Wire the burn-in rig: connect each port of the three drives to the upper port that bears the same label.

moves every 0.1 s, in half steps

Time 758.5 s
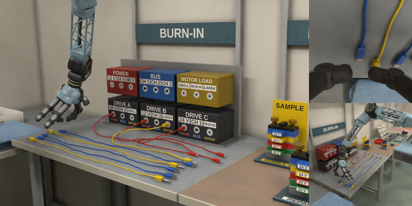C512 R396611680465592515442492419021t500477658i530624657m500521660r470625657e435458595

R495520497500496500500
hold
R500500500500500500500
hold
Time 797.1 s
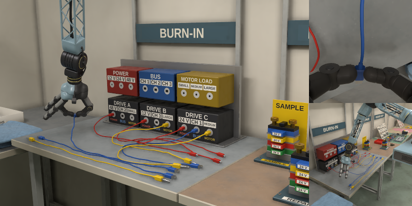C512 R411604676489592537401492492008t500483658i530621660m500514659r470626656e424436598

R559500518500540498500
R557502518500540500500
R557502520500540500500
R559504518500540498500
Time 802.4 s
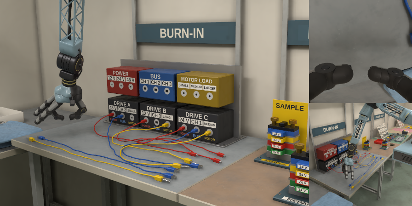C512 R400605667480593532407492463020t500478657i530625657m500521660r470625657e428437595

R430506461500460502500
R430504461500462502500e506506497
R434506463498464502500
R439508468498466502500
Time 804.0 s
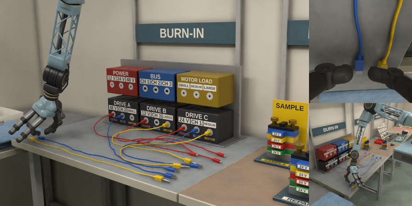C512 R378618654466592519434491426020t500477657i530625657m500521660r470625657e430449598

R500532500
R500522500
R500512500
hold
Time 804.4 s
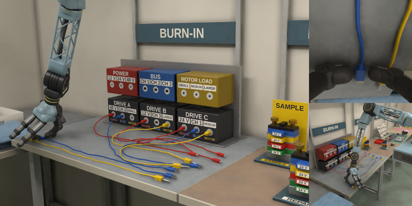C512 R378622655466592519434491425019t500478657i530625657m500521660r470625657e430454600

R500502498t500499501
hold
Rt500500502m500498500
R500502498498500500500t500504501m500495500
Rm500495500
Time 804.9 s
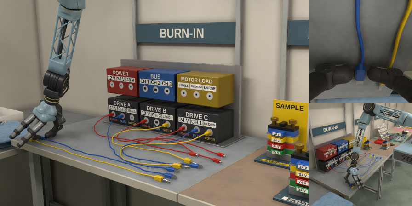C512 R378622655466592519434491425017t500478657i530625657m500519660r470625657e430454600

Rt500504501m500495500
Rt500500501m500498500
Rt500504498i500497502m500489494r500497503
Rt500511493i500494505m500479486r500493506
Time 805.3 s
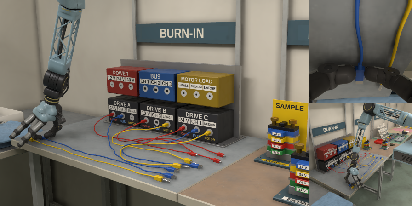C512 R378622655466592519435491425010t500481657i530623659m500515660r470624658e430454600

Rt500516490i500493506m500472480r500493506
Ri500492506m500474482r500492506
Rt500517490i500492506m500473482r500492506
Ri500492506r500492506
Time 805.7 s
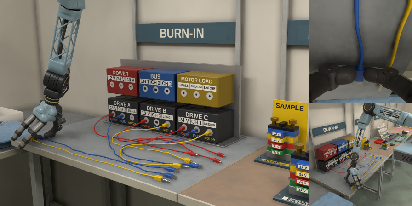C512 R378623654466592518435491425008t500482656i530614666m500514659r470614666e430454600

Ri500492505r500492505
Ri500492505r500492505
Ri500509494r500508494
Ri500516488r500516488
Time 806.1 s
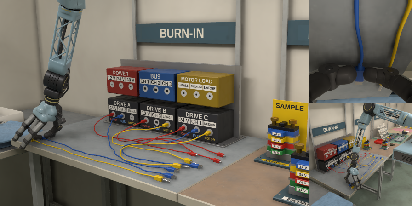C512 R378623654466592518434491425008t500482656i530609669m500514659r470608669e430454600

Ri500516488r500516488
Ri500510491r500511491
hold
hold
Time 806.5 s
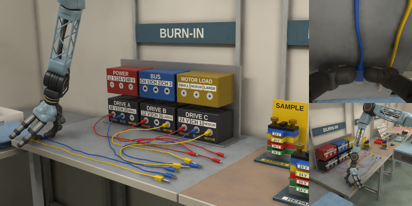C512 R378623654466592518434491425008t500482656i530623659m500514659r470626656e430454600

Ri500505496
hold
hold
hold
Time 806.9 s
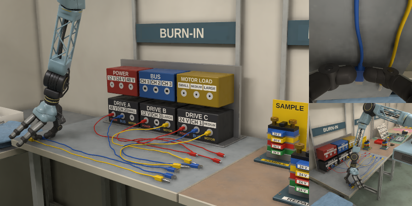C512 R378623654466592518434491425008t500482656i530627655m500514659r470626656e430454600

R506482503500502500500
R517462508500504500500
R539448519502510500500
R560450528500514500500
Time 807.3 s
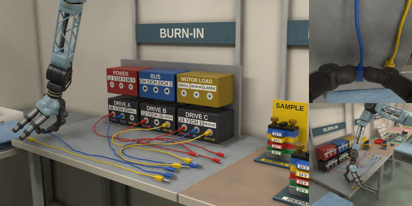C512 R381616656467592520432491427008t500482657i530628654m500514659r470626656e431449597

R582456539500518500500
R593464546500522500500e521490465
R599472547502524500500
R603478546502526498500
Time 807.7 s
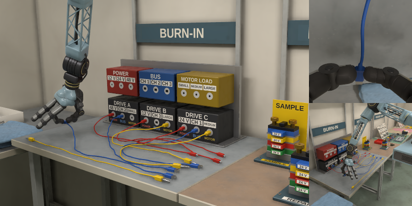C512 R402608666471592525420492440008t500482657i530628654m500514659r470626656e436446589

R606482538502528498500
R607482528502534498500
R601484512502536498500
R595488501502538498500
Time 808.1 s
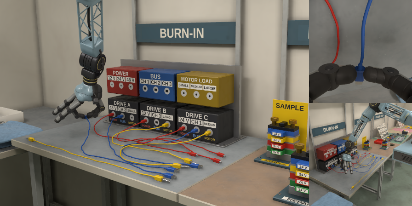C512 R424605671479593531408493460008t500482657i530628654m500514659r470626656e439446584

R585492488502540498500
R578494477502540498500
R566496467502540498500
R561498459500540498500
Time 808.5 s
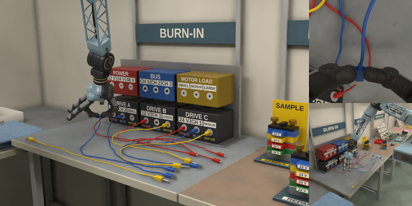C512 R440604667490592537401494488008t500482657i530628654m500514659r470626656e439442580

R559498458500540498500
R559500458500538498500
R559504459500538498500
R563504461499540496500
